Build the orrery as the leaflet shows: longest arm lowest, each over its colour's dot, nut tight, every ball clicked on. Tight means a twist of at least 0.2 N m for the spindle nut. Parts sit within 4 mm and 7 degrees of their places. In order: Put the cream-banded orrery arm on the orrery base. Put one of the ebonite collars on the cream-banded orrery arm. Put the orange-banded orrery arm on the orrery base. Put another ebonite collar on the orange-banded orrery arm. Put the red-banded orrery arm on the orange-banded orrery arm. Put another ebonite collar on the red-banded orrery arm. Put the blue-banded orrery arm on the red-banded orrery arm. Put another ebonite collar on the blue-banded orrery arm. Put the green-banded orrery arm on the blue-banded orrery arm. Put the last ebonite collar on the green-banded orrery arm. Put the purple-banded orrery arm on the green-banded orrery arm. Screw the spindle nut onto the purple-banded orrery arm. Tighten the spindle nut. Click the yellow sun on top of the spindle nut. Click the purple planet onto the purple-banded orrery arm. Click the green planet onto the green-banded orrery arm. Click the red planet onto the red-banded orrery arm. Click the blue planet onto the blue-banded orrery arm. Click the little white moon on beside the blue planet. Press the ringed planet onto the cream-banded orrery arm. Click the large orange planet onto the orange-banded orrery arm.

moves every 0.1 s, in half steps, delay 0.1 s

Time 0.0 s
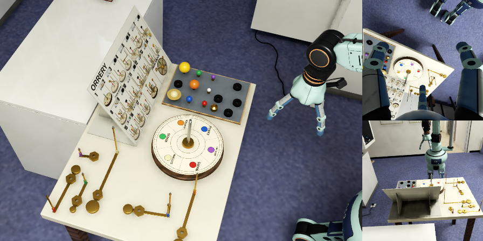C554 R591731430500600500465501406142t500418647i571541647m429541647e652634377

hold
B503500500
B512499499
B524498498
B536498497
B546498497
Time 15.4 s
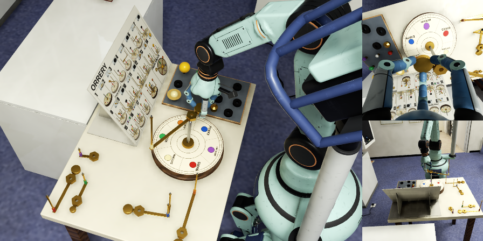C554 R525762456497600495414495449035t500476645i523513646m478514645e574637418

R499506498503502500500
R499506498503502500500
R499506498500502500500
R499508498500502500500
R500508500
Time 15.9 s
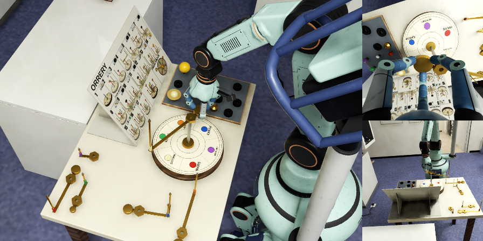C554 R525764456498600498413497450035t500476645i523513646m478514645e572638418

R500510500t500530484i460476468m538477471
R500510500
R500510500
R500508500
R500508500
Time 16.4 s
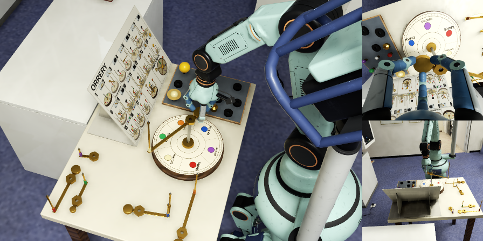C554 R525767456498600498413497450035t500476645i522514646m478513646e570639420

R500508500
R500510500
R500510500
hold
hold
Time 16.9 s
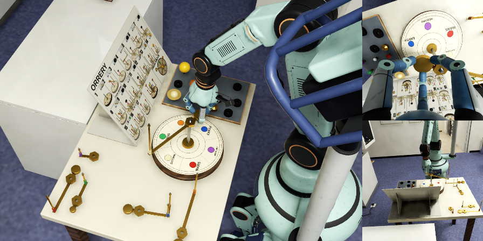C554 R525770456498600498413497450035t500476645i522514646m478513645e568639421

hold
R500508500
R500520500
R500534500
R500542500
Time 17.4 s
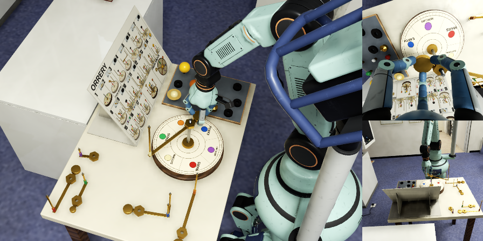C554 R525773456498600498413497450035t500476645i522513646m478513645e567640423

R500544500
R500544500
R500544500
R500542500
R500534500
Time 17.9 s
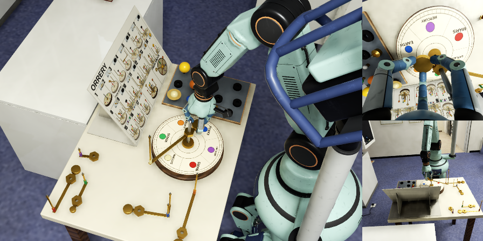C554 R525786456498600498413497450035t500476645i522513646m478513645e558646429

R500526500
R500514500
R500506500
hold
hold
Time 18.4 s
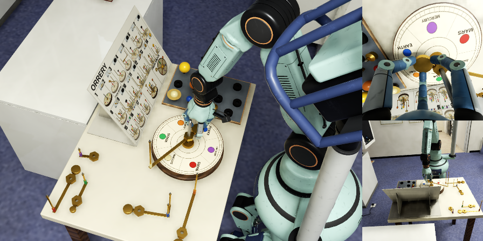C554 R525791456498600498413497450035t500476645i522513646m478513645e554649433

R498498501500498500500
Rt500523489i468480478m531482480
Rt500508497i488493495m512493495
R500500500t500499500i501501500m499500500
Rt500497500i502501500m497501500
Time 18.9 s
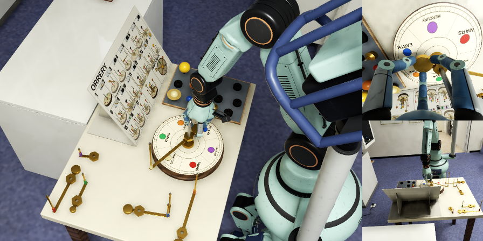C554 R525791456498600498414497449036t500475645i524514647m478514646e553649433

Rt500495500i503502500m496502500
hold
Rm498501500
Rt500498500i502501499m498501500
Rt500498501i501500500
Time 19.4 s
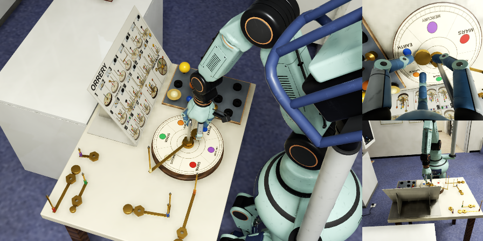C554 R525791456498600498414497450046t500470646i527516647m473516646e553649433

Rt500498501i501500500
Rt500498501
hold
hold
R501480502
R507464507500504500500
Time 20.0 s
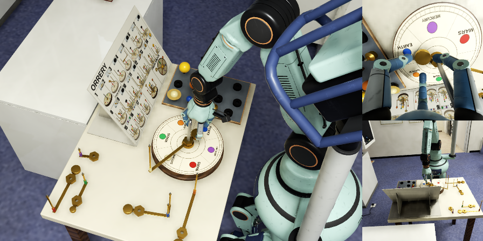C554 R525791456498600498414497450049t500467647i528516646m472517646e553649433

R535474532502516499500
R562496559500528497500t500504500i497498500m503498501
R574510573500534497500t500509497i489494496m510494497
R575514574500536497500t500503500i497499500m502498500
R576518571500538497500t500510497i488493496m511493496
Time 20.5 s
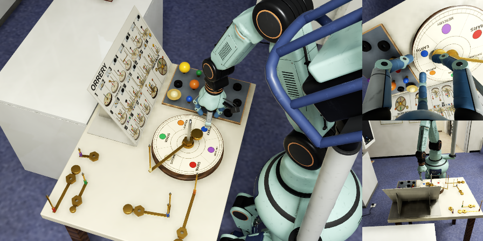C554 R536787467498600498406498466041t500471646i525514646m475515646e561647436

R573524571503536498500t500498502i503502502m497501502
R567540566503532498500t500497501
R556552554502526496500i507504502
R536556533502516496500
R518550514502508499500t500499500m499501500
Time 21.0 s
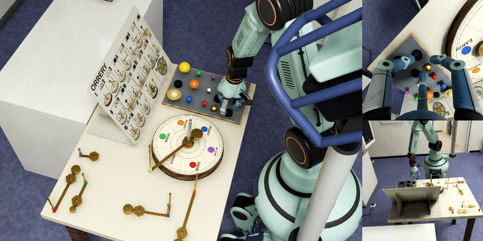C554 R554796484499600499400499496039t500472646i524514646m476514647e564653451

R505528504
R501508502
hold
hold
R497508500
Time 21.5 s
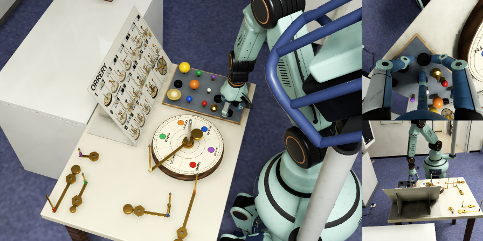C554 R556803486500600500400500499042t500471646i525515646m475514647e563658457

R496514498502500499500
R497516500
R500516500
R500516500
R500512500
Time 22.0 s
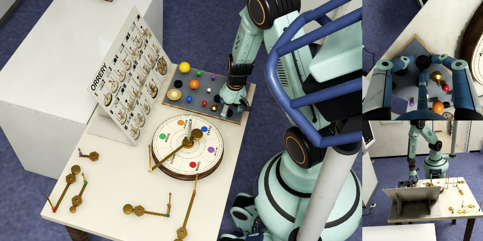C554 R556806486500600500400500499042t500471646i525515646m475514647e561660459

hold
hold
hold
Rt500506500i496497500m505497500
Rt500502500i499499500m502499500
Rt500504499i494497499m506496498
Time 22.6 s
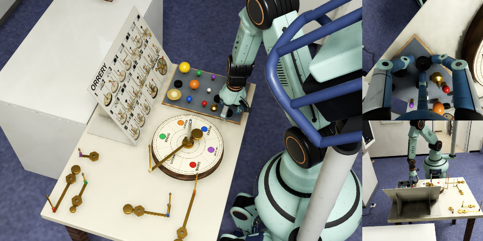C554 R556807486500600501400500499040t500472647i525514646m476514647e561661460

Rt500507497i490494496m511494496
Rt500509497i489494496m511494496
hold
hold
Ri492495497
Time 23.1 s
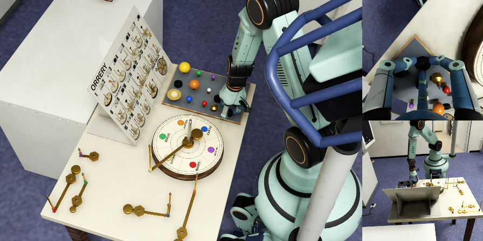C554 R556807486500600500400500499029t500477645i520512645m481511645e561661460

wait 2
R500484500
R500464500
R499446498
R498436497
R494430495
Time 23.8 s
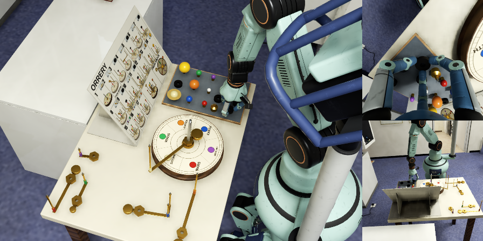C554 R556801486500600501400500499029t500477646i520512645m481511645e563656455

R489430488
R479430478
R467430467
R450432454
R439440443
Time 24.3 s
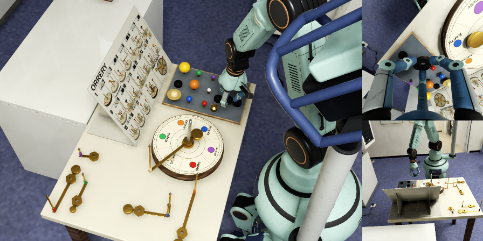C554 R551781481500600501400500499029t500477646i520512645m481511645e569644438

R432448433
R430454430
R426454427498498501500
R427456429
R427460429
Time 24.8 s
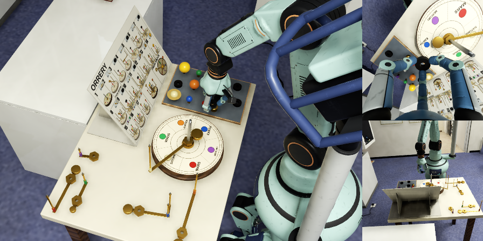C554 R533766464501600502400501499029t500477646i520512645m481511645e572638421

R428468431
R444492446
R465516468
R482518486
hold
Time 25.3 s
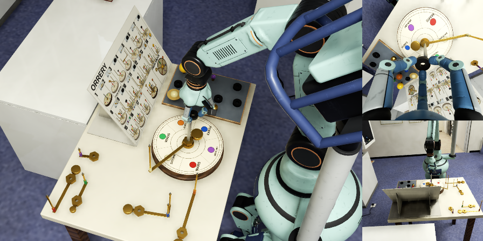C554 R518762449501600502400501499029t500477646i520512645m481511645e571638416

hold
hold
hold
R498504501
R500506503
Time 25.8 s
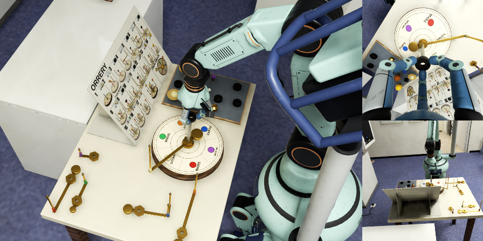C554 R517762448500600501400500499029t500477646i520512645m481511645e570638417

R501506502
R500508500
R500510500
R500510500
R500510500
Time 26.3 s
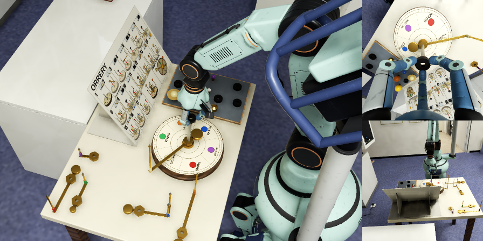C554 R517764448500600501400500499029t500477646i520512645m481511645e569639418

R500512500
R500512500
R500512500
R500512500
R500510500
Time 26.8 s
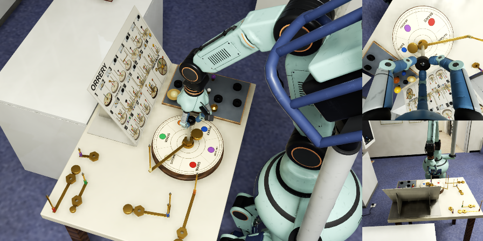C554 R517768448500600501400500499029t500477646i520512645m481511645e567640419

R500510500
R500508500
R500504500
hold
hold
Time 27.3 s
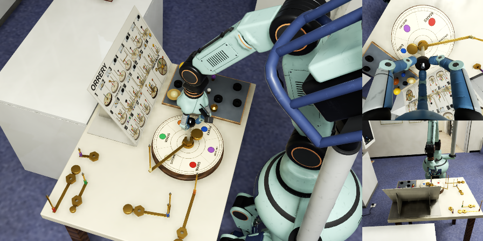C554 R517770448500600501400500499029t500477646i520512645m481511645e565640420

R500510500
R500522500
R500532500
R501540502
R501544502
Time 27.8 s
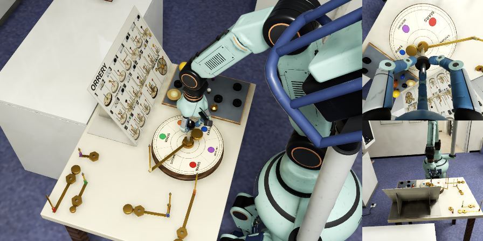C554 R517775448500600501400500499029t500477646i520512645m481511645e562642421

R500544500
R500544500
R500542500
R502534499
R503526500t500504498i494496497m506496497
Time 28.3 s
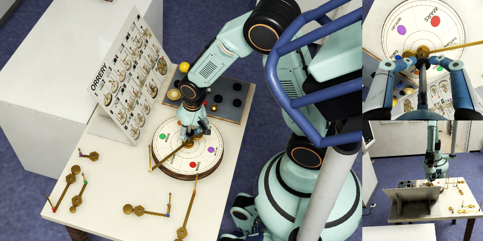C554 R517787448500600501400500499029t500477646i520512646m481511645e553647426

R501516502t500501499i498498499m502499499
Rt500499500i501500500m499500500
Rt500497500i502501500m497501500
R500500500i502501500m498501500
hold
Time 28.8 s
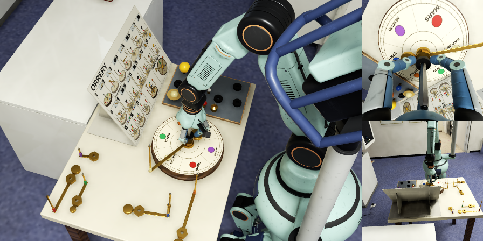C554 R517790448500600501400500499033t500475645i522513646m479512645e551649428

hold
Rt500499501m498501501
R500496500t500498501i501501501m497501501
R500478500t500498501m497501501
R500458500m498501500
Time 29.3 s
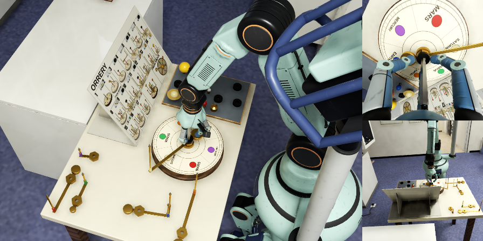C554 R517789448500600501400500499038t500473646i523514646m477513646e551649428

R502438499i501500500m499501500
R500424500t500499500
R500418500
R500418500499500498500
R499416498
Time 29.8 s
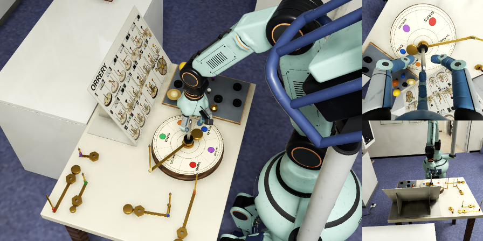C554 R517770448500600501400500499040t500472646i525514647m476514646e564641421

R491422491
R472438471
R450456450
R435474436
R429486428
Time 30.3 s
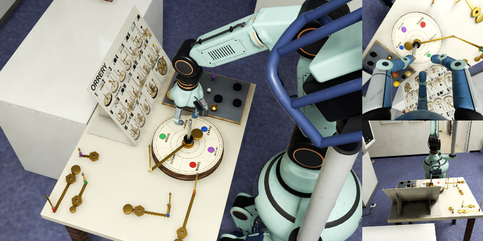C554 R510753441501600501400501499041t500471646i525514647m476514646e573637414

R428492426
R425494426
R428498426497500502500
R434508432
R456524455
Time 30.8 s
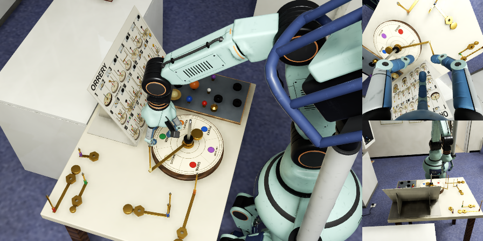C554 R490751421500600501400500499041t500471646i525514647m476514646e564640412

R478534479
R493524493
hold
hold
hold
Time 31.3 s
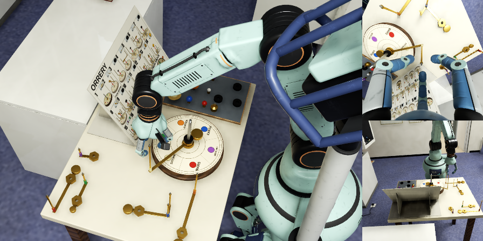C554 R486756416500600500400500499041t500471646i525514647m476514646e557643411

R500508500
R500518500
R500526500
R500530500
R500528500
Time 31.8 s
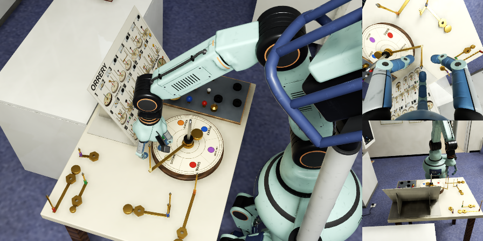C554 R486760416500600500400500499041t500471646i525514647m476514646e555643411

R502520499
R503510498
R502504496
R504500495
R504500495
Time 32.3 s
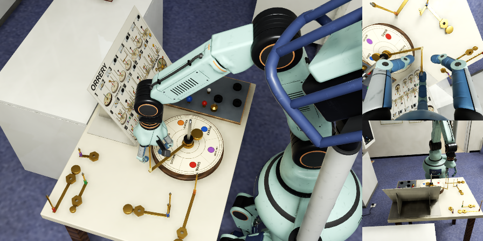C554 R486764416500600500400500499041t500471646i525514647m476514646e553645411

R503500498
R503500498499500498500
hold
hold
R497500502
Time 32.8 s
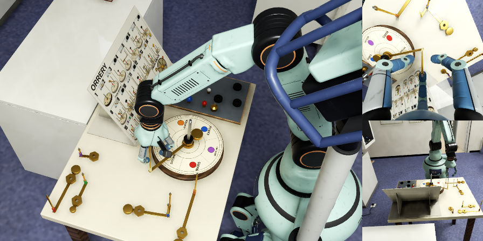C554 R487764415500600500400500499041t500471646i525514647m476514646e553644411

R495500503
hold
hold
hold
R501480502
R500458500
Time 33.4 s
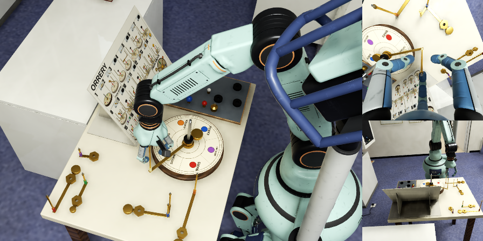C554 R486764415500600500400500499041t500471646i525514647m476514646e553645411

R504438492
R509438479500498500500
R518478453500494500500
R528526429500490500500t500497500i503502500m497502500
R532554418500490500500
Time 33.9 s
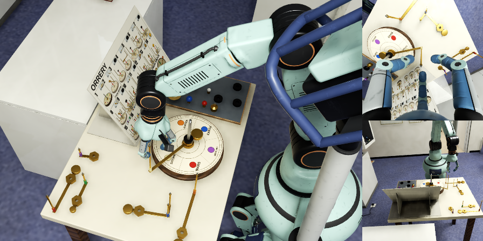C554 R489752410500600500400500497041t500471646i525514647m476514646e561641410

R534560417500492500500
R533560420499492498500
R533560420497490500500
R532558421498490501500
R533558420498490501500
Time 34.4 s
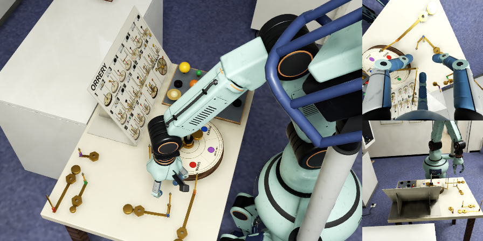C554 R497768388500600500401500488047t500468646i528516647m473516646e556642403

R533560420499492498500
R532560421499492498500
R531564423498492501500
R527570431498492501500
R517576456497494500500
